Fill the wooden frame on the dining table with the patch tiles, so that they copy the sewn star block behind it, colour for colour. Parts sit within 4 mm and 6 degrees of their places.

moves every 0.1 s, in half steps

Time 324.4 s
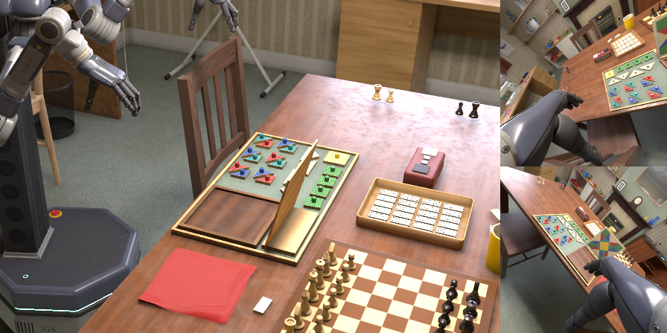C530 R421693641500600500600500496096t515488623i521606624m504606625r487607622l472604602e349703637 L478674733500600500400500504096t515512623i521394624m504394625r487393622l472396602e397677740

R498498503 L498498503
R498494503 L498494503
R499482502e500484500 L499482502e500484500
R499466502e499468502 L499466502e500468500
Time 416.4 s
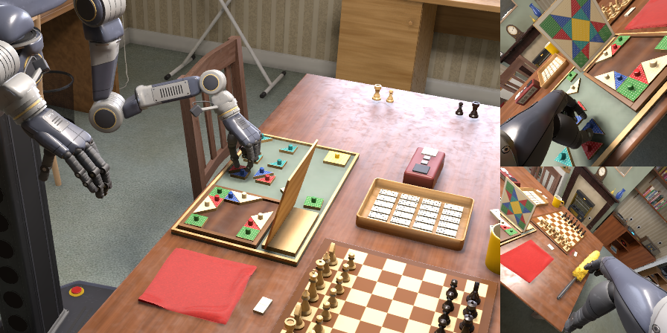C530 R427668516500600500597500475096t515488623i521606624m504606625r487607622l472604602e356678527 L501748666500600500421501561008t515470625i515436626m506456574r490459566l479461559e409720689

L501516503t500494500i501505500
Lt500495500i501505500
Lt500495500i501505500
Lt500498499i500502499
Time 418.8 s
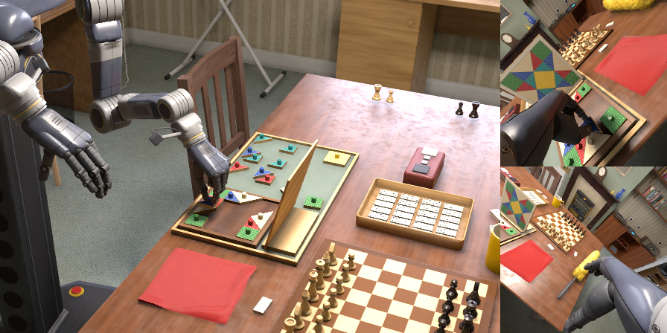C530 R427668516500600500597500475096t515488623i521606624m504606625r487607622l472604602e356678527 L480741616501600500420500560000t515464625i516441626m507456566r490459559l479459553e411720686

L485518490
L494522498
L498514503
hold
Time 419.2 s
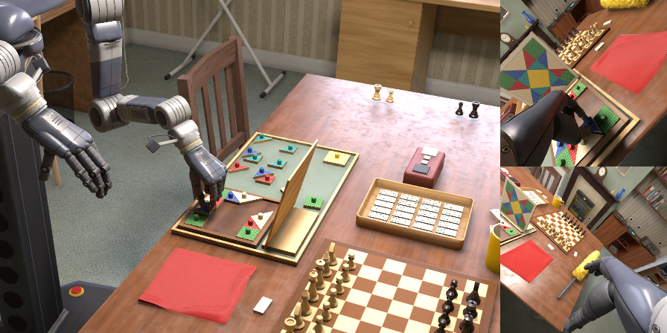C530 R427668516500600500597500475096t515488623i521606624m504606625r487607622l472604602e356678527 L479745615500600500420500560000t515464625i516441626m507456566r490459559l479459553e410720687

L499500502
L499500502500498500500
hold
hold
hold
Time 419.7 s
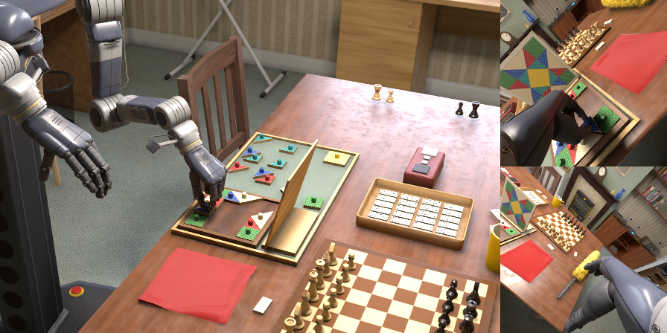C530 R427668516500600500597500475096t515488623i521606624m504606625r487607622l472604602e356678527 L479745615500600500419500559000t515464625i516441626m507456566r490459559l479459553e410720687

L501498503500502500500
L502500504
L502506504500502500500
L501510503
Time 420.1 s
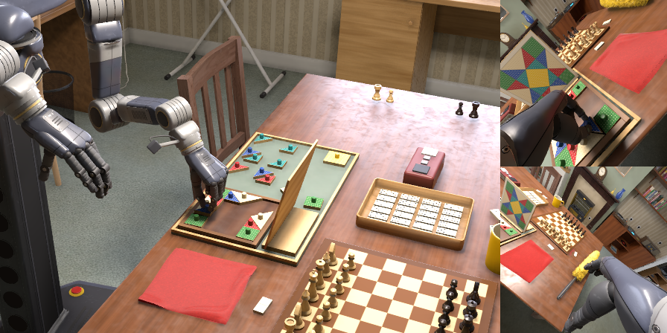C530 R427668516500600500597500475096t515488623i521606624m504606625r487607622l472604602e356678527 L479746615500600500420500560000t515464625i516441626m507456566r490459559l479459553e410720687

L498510503
L493508503
L492506502
hold
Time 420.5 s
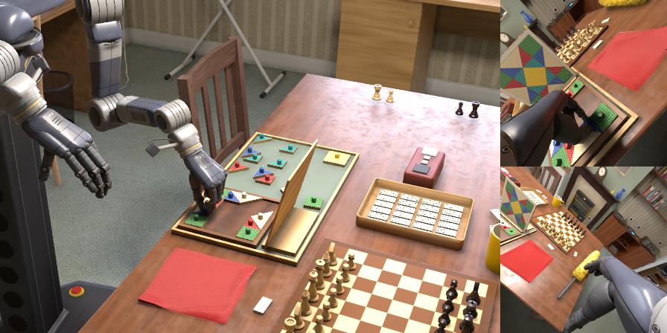C530 R427668516500600500597500475096t515488623i521606624m504606625r487607622l472604602e356678527 L479748616500600500420500560000t515464625i516441626m507456566r490459559l479459553e410720688

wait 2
L499500502t500497499i500504499
L499502502t501500500i500501500
L499500502t500502500i500499500
Lt500503500i500497500
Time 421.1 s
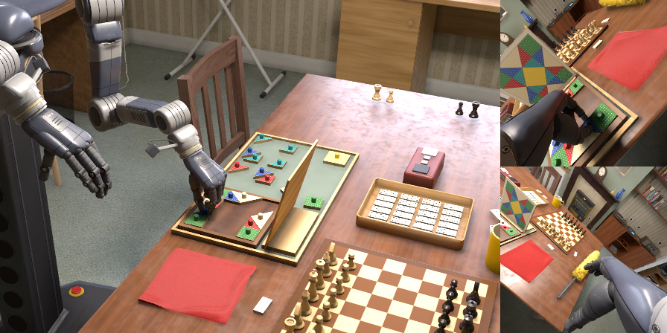C530 R427668516500600500597500475096t515488623i521606624m504606625r487607622l472604602e356678527 L479748615500600500420500560002t515465625i516440626m507456566r490459559l479459553e409720688

L501496503t500504500i500496500
L501494503t500507500i499493500m500500502r500500502l500500501
L499482502i499495500m500499503r500502503
L499470504500498500500m500499504r500502503l500501502
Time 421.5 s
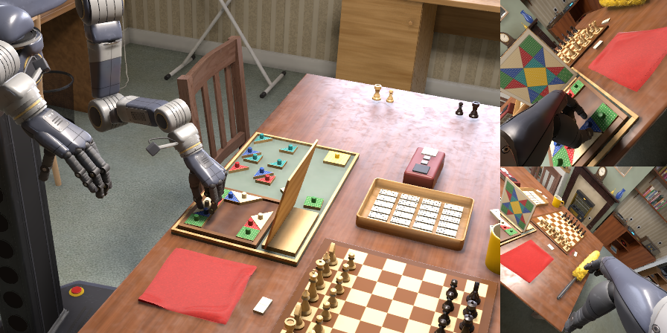C530 R427668516500600500597500475096t515488623i521606624m504606625r487607622l472604602e356678527 L479746616500600500420500560011t515472625i515434626m507456568r490459560l478459554e410720688

L502476516500492500500m500499503r500502503
L509490530500486500500r500500502l501502503
L517498554500480500500m500500502r500500502l501502503
L526500574500476500500r500500502
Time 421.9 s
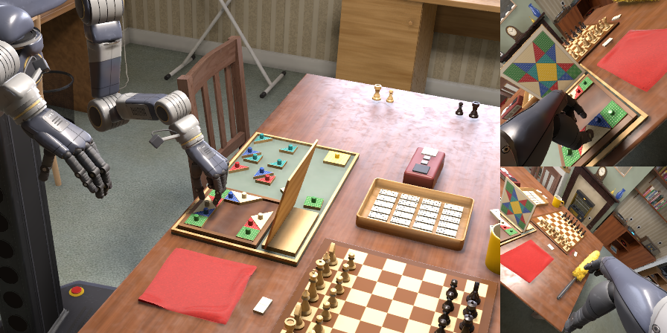C530 R427668516500600500597500475096t515488623i521606624m504606625r487607622l472604602e356678527 L481743622500600500415500552014t515473625i515433626m507455571r490461564l479461557e409720689

L530500589500474500500r500500502l500500502
L533498596500472500500m499500501r500499501
L532498597500472500500r500499501
L533500596500474500500m500501501l500499501
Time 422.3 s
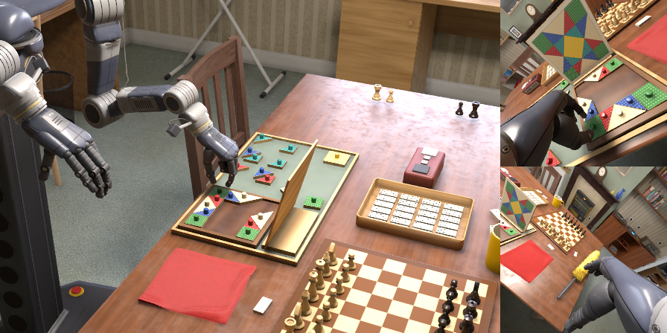C530 R427668516500600500597500475096t515488623i521606624m504606625r487607622l472604602e356678527 L488743642500600500406500533014t515473625i515433626m506455572r490460565l479461559e404720694

L533500596501474498500m500501501
L533500598501474498500
L533500598500474500500m500500501
L533498596500474500500m500500501
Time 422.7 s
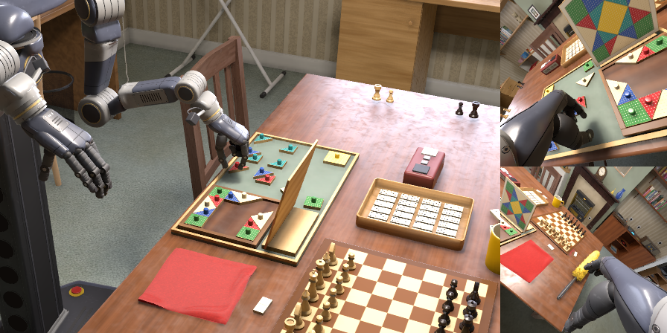C530 R427668516500600500597500475096t515488623i521606624m504606625r487607622l472604602e356678527 L495743663500600500401500514013t515473625i515433626m506456573r490460566l479461560e402719695

L533498596500474500500
L533500598500474500500
L533500598501474498500
L533500596501474498500
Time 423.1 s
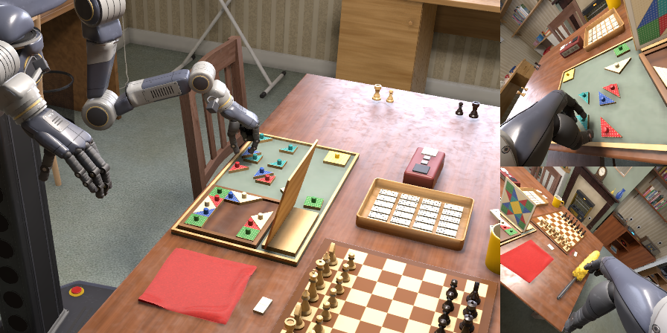C530 R427668516500600500597500475096t515488623i521606624m504606625r487607622l472604602e356678527 L503743684500600500400500494013t515473625i515433626m506456574r490460566l479461560e404720691

L533500596500472500500
L532500597500472500500
L532498597501474498500e551496466
L531500595501474498500
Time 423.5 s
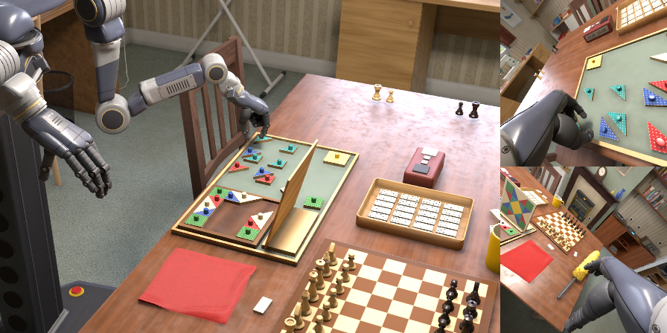C530 R427668516500600500597500475096t515488623i521606624m504606625r487607622l472604602e356678527 L510743706500600500403500474013t515473625i515433626m506456574r490460566l479461560e414720685

L526508577502478501500
L519514558502482501500
L511512531501490498500
L502504511
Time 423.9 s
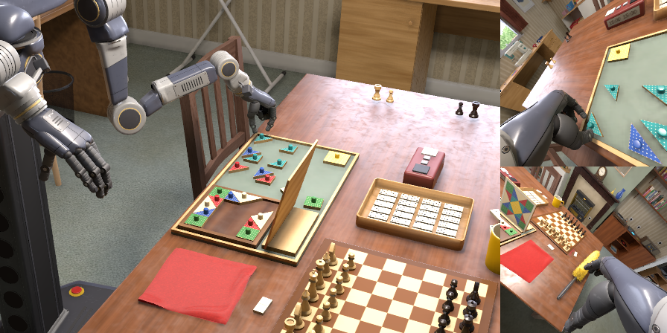C530 R427668516500600500597500475096t515488623i521606624m504606625r487607622l472604602e356678527 L515746718500600500408500462013t515473625i515433626m506456574r490460566l479461560e422718681

hold
hold
L499512502t500494500i500506500
L499522502
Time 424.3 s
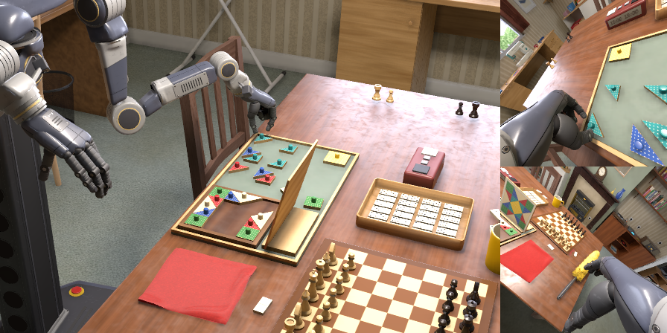C530 R427668516500600500597500475096t515488623i521606624m504606625r487607622l472604602e356678527 L515746718500600500408500461013t515473625i515433626m506456574r490460566l479461560e422718682

L499522502t500494500i501507500
L499516502t500494500i501507500
Lt500494500i501507500
L499502502t500494499i501507499
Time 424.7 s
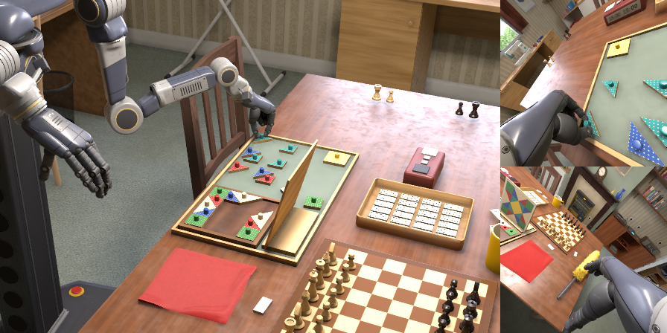C530 R427668516500600500597500475096t515488623i521606624m504606625r487607622l472604602e356678527 L515750718500600500408500462002t515466625i516441626m506456574r490460566l479461560e420719682

Lt500496498
Lt500492497i501508497m500500497r500500497l500500497
hold
Lm500500497r500500497
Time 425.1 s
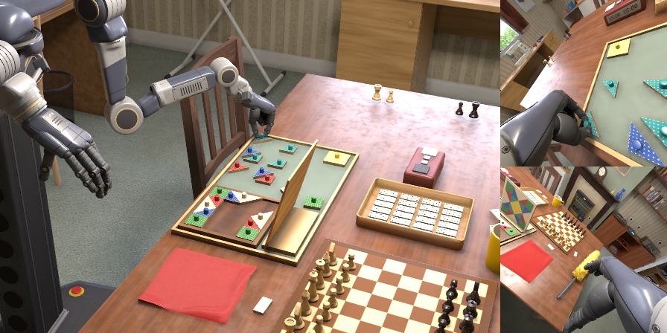C530 R427668516500600500597500475096t515488623i521606624m504606625r487607622l472604602e356678527 L515750718500600500408500462001t515465625i516443626m506456572r490460564l479461558e420719682

L499496502t501492498m500500497r500500497l501499498
L499486502
L498472499m500500497r500500497l501499498
L499464487
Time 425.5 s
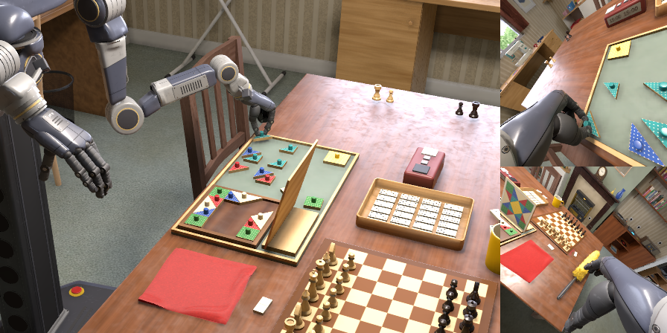C530 R427668516500600500597500475096t515488623i521606624m504606625r487607622l472604602e356678527 L515747718500600500408500462001t515465625i516443626m506456569r490460561l479460555e421718682

L500464471m500500497r500499498l500500498
L500472445
L499480421
L497488407m500500498r499499499
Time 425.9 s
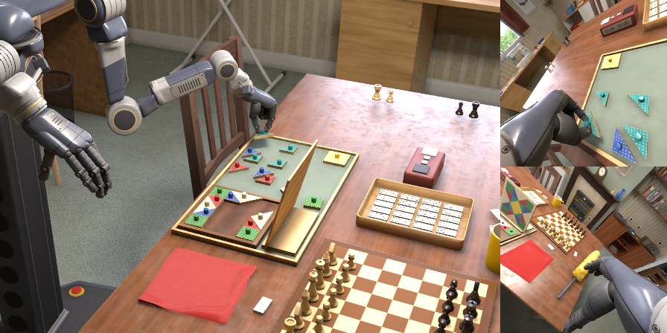C530 R427668516500600500597500475096t515488623i521606624m504606625r487607622l472604602e356678527 L515741707500600500408500461001t515465625i516443626m506456566r491459559l479460554e420719681

L492496399
L488500399
L485500399499498502500
L482500400
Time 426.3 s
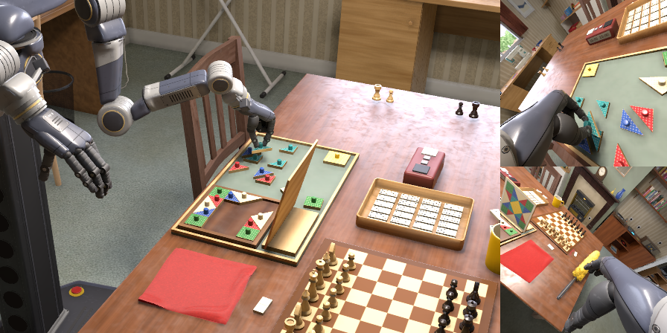C530 R427668516500600500597500475096t515488623i521606624m504606625r487607622l472604602e356678527 L513741687500600501408501461001t515465625i516443626m506456565r490459559l479460553e416719681

L479500400
L474500401
L469498401
L465500403
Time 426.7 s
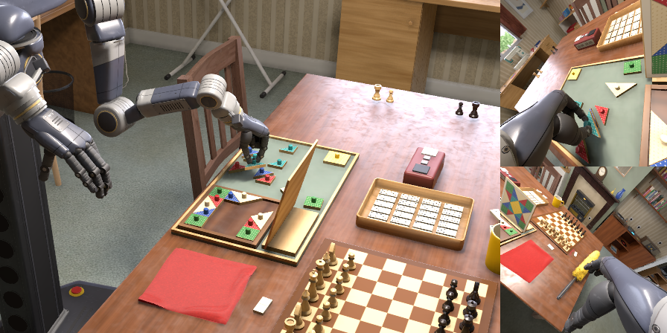C530 R427668516500600500597500475096t515488623i521606624m504606625r487607622l472604602e356678527 L508741664500600500408500460001t515465625i516443626m506456565r490459559l479460553e415719679

L463500404
L459500406e499494473
L456498411
L454498417500498500500
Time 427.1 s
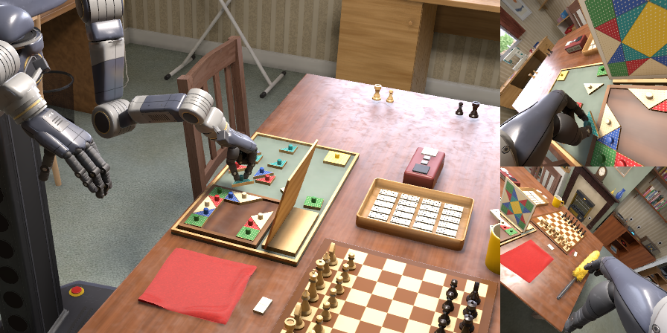C530 R427668516500600500597500475096t515488623i521606624m504606625r487607622l472604602e356678527 L499741640500600500408500460001t515465625i516443626m506456565r490459559l479460553e415718674

L456500425
L466504446
L478510469
L488518485
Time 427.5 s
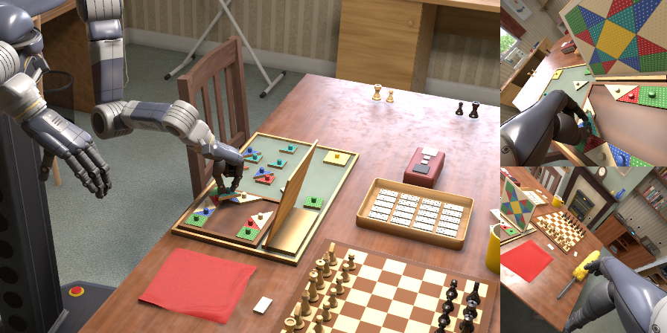C530 R427668516500600500597500475096t515488623i521606624m504606625r487607622l472604602e356678527 L492741628500600501409501459001t515465625i516443626m506456565r490459558l479460553e415717671

L495522497
L498516503
hold
L501500503
